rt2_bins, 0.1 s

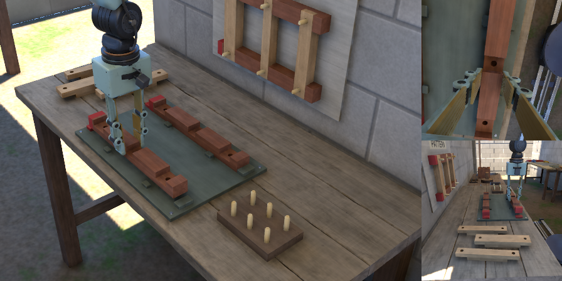R 659 136 872, 0 0 -100, -100 -1 0, 43. Camera 74 -920 1693, 52 64 -57, 78 -63 0

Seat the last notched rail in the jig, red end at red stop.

0 128 128 127 128 128 128 206
